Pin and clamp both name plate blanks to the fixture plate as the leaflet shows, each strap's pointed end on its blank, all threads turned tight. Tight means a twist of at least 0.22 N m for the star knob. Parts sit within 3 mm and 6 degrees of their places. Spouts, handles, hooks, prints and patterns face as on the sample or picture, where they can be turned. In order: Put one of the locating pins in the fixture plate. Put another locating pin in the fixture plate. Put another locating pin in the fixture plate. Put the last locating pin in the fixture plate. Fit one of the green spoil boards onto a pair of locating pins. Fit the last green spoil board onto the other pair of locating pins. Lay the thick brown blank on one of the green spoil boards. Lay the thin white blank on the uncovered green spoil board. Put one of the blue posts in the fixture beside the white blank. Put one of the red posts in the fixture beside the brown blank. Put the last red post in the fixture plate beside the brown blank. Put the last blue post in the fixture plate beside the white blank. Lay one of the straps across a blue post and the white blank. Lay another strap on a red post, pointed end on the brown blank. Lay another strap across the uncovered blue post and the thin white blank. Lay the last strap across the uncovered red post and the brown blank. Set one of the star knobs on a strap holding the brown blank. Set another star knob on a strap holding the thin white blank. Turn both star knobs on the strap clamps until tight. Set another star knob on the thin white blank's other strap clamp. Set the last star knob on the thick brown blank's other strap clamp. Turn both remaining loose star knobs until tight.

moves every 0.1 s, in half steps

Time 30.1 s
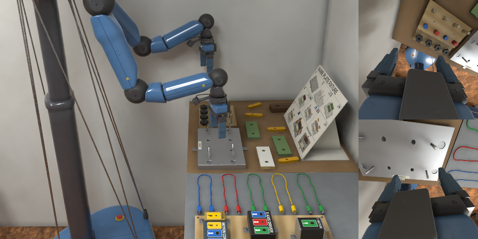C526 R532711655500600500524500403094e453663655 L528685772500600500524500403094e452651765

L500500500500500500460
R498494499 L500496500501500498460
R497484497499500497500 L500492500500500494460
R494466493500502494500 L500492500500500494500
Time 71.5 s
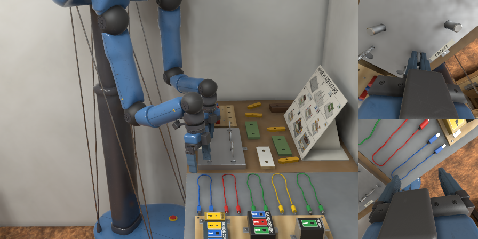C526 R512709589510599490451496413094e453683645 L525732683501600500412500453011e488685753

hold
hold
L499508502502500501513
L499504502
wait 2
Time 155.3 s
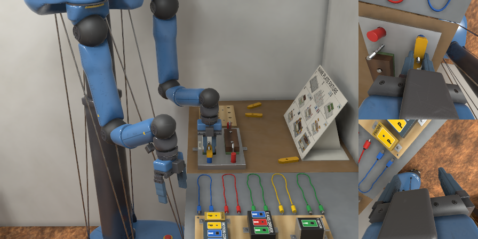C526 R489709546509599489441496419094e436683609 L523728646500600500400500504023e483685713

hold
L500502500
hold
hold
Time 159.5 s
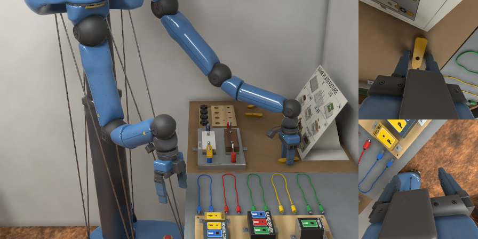C526 R489710546509599489441496419094e436683609 L602740642500600501518500402042e536660682

hold
hold
hold
hold
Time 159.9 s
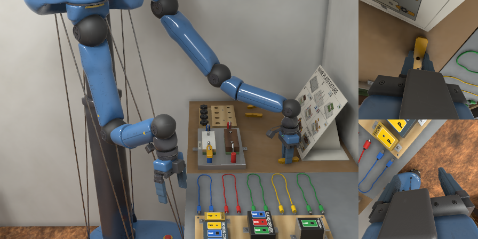C526 R489709546509599489441496419094e436683609 L602740642500600500518500402023e536661682

hold
L500500500
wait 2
L497488497500504500500
L492474492500514500500
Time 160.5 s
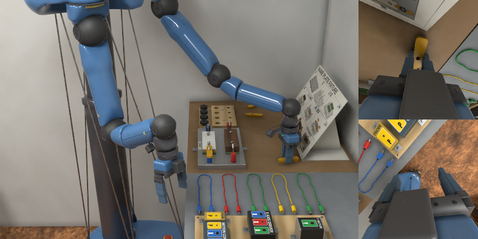C526 R489710546509599489441496419094e436683609 L602739642500600500515500401023e535661683

L475462477502532501500
L457456458502548501500
L445458445500558500500
L439460438499564502500
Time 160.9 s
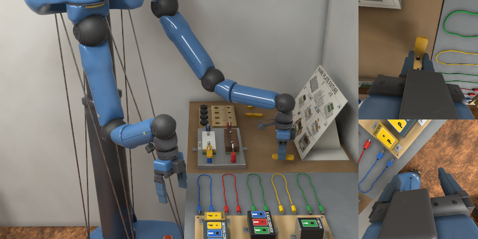C526 R489709546509599489441496419094e436683609 L592730632500600500477500403023e529665681

L434464434499566502500
L432464433500568500500
L432464433500568500500
L432464433500568500500
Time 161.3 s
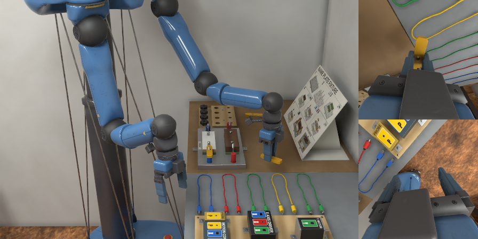C526 R489709546509599489441496419094e436683609 L577722617500600500432500427023e522666675

L432464433500568500500
L433464431500568500500
L431468431501568503500
L431474431501568503500
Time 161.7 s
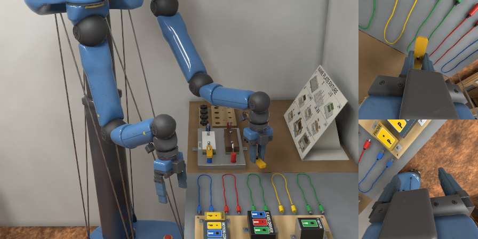C526 R489709546509599489441496419094e436683609 L562715602500600500404500471023e517664668

L429482430500568500500
L429488430498566499500
L434492434500562500500
L442494442500556500500
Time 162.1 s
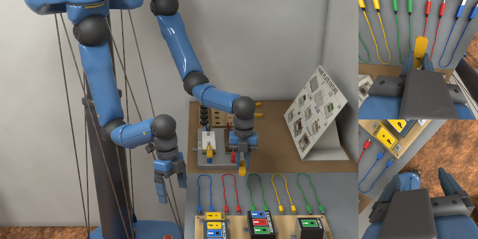C526 R489709546509599489441496419094e436683609 L547712587500600501402500519023e512660659

L459496457499538502500
L474496474497522501500
L487498488498510499500
hold
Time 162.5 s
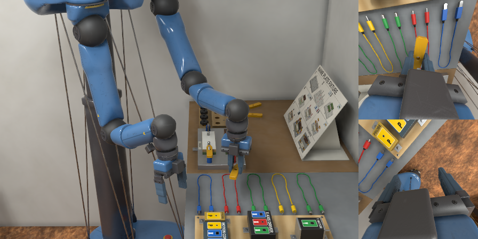C526 R489710546509599489441496419094e436683609 L542712582500600500406500534023e509657655

hold
hold
B499500501
B494503510
B483508525
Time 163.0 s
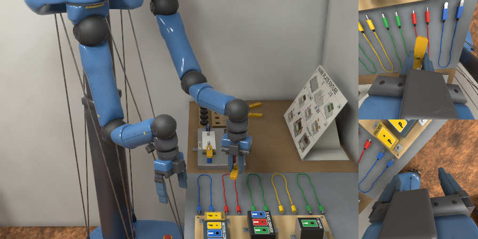C526 R490710547509599489442497419094e436683610 L543712583500600500406500533023e509657656

B470514542
B461518555
B457520562
B456520563
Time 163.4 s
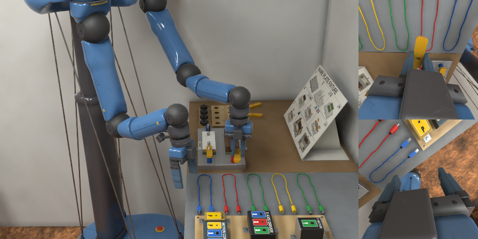C526 R501710572510599491455496411094e438683625 L548712616500600500402500518023e503657682

B460518557
B469514546
B481508530
B493502512
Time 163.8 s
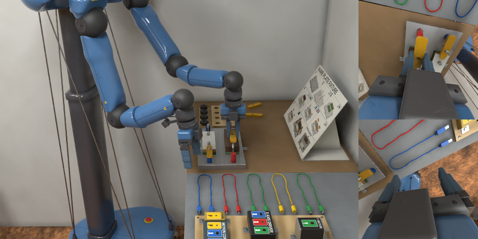C526 R506709597512599492468496405094e437683639 L546711647501600499400501504023e493657705

hold
hold
L503502499
hold
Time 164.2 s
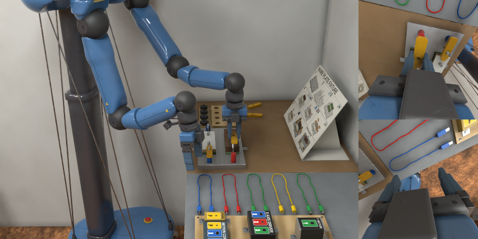C526 R507710594512599493468497405094e438683639 L548713645500600500400500504023e493657705

hold
hold
hold
hold
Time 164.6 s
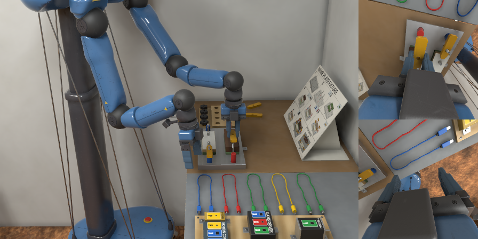C526 R506709596512599492468496405094e437683639 L547712646501600500400501503023e493657705

hold
L502508496
L500514496
L500518496
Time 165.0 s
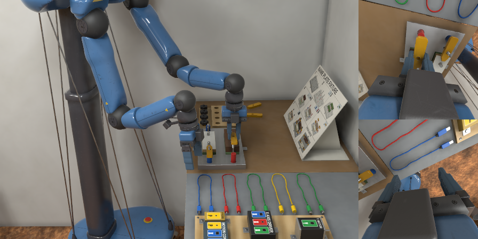C526 R507710595512599492468496405094e438683639 L547714645500600500400500503023e494657705

L499518497499500502500
hold
hold
L500500500
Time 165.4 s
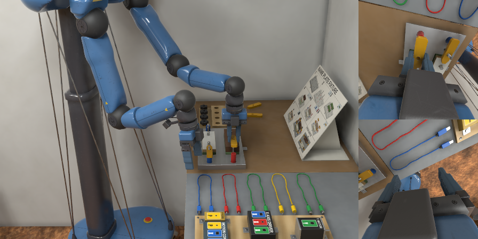C526 R507710595512599492468496405094e437683639 L547716645499600500400499503023e494656704

hold
hold
hold
L499500502
hold
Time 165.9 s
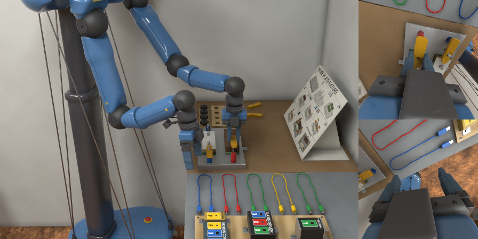C526 R507709595512599492468496405094e437683639 L547717645499600500400499503023e494656704

hold
L499498502
hold
hold
L500500500
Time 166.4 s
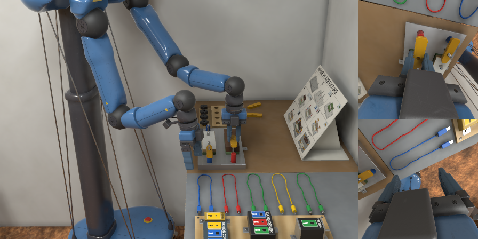C526 R507709595512599492468496405094e437683639 L547717645499600500400499503023e494657705

L499506502498502499500
L499508502
L499510502
L500508500
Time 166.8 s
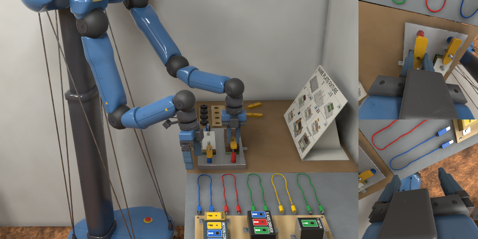C526 R507709595512599492468496405094e437683639 L547719646500600499400500504023e493657705

L498508499
L498510499
L500510500
L500508500
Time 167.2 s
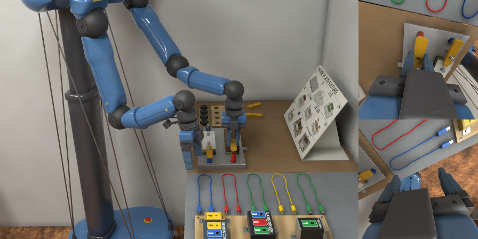C526 R507710595512599492468496405094e437683639 L547721645500600499400500504023e493657705

L500508500
L500510500
L500510500
L500508500
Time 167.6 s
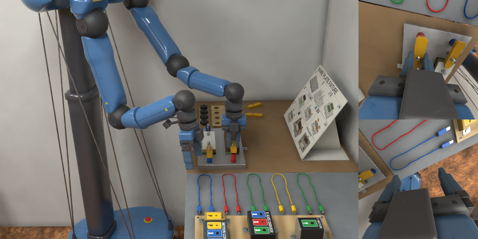C526 R507709595512599492468496405094e437683639 L547723645500600499400500504023e494657705

L499508502
L499510502
L500510500
L500506500501500498513
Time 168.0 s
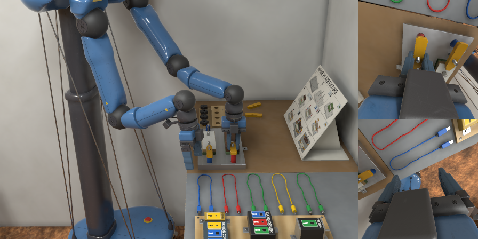C526 R507709595512599492468496405094e437683639 L547725645500600499400500504023e494657705

hold
hold
hold
hold
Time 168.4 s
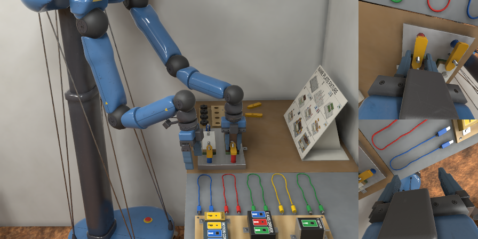C526 R507710595512599492468496405094e437683639 L547726645500600499400501504036e494657705

hold
hold
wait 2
L500486500
L501474503500502500506
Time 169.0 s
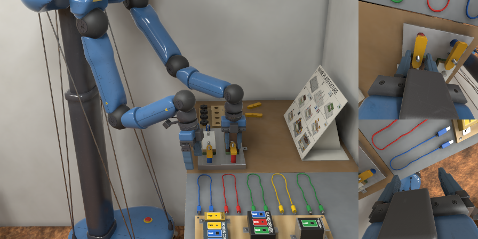C526 R507710595512599492468496405094e437683639 L547724645501600499400501505036e493657705

L507472520500506500500
L512478544500510500500
L520490571500514500500
L529500592500520500500
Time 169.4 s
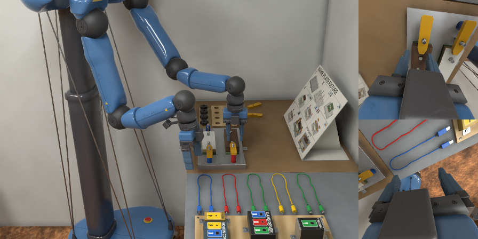C526 R507710595512599492468497405094e437683639 L551720657501600499401501514042e493662711

L533506604502522501500
L533510604502522501500
L532512602500522500500
L531512604500522500500
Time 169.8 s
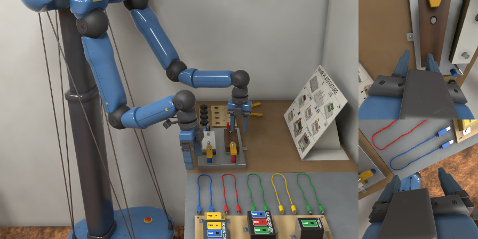C526 R507709596512599492468497405094e437683639 L558722680500600499405500530042e492669724

L531510604500522500500
L533510604500522500500
L533512604502522501500
L534512602503522499500
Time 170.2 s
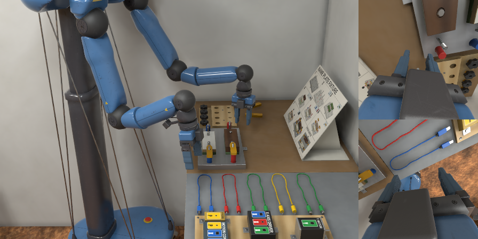C526 R507709596512599492468496405094e437683639 L565725703500600499411500546042e492672734

L534510602501522498500
L531510604500522500500
L531510604500522500500
L534510602501522498500
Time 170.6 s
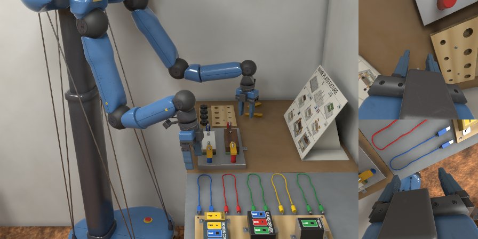C526 R507709595512599492468497405094e437683639 L572727726500600499420501560042e494673743

L534510602503522499500
L533512604502522501500
L531512604500522500500
L532510602501522498500
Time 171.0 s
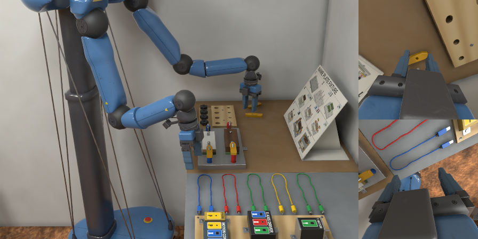C526 R507710595512599492468497405094e437683639 L579730748500600499431500573042e499671751

L532510602501522498500
L534510602500522500500
L531510597502522501500
L527508587503520499500
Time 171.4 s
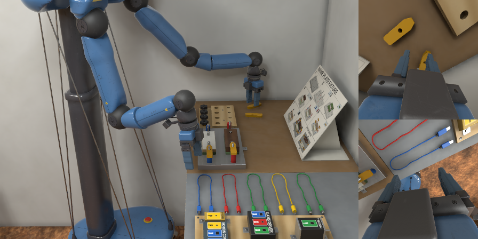C526 R507709596512599492468496405094e437683639 L586732770499600500445500583042e507665760

L519506564501514498500
L512502539
L504500517500502500500
L500498504
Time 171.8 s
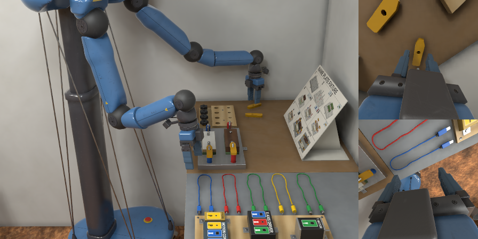C526 R507709596512599492468496405094e437683639 L588733778500600499449500586042e511660765

hold
hold
hold
hold
L500506500
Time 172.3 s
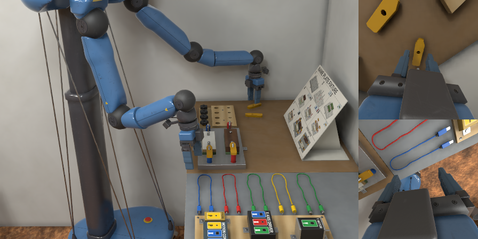C526 R507709596512599492468496405094e437683639 L588733778500600499449500586042e511660765

L498516499
L498524499503498499500
L500528500
L500524500
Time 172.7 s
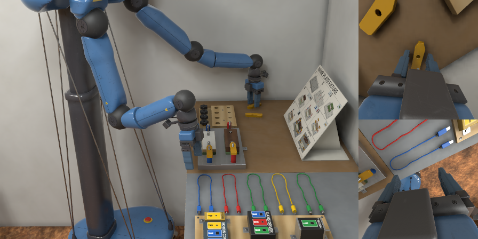C526 R507709595512599492468496405094e437683639 L588739778500600500448500585042e512659765

L499516502
hold
hold
L500498500500500500469
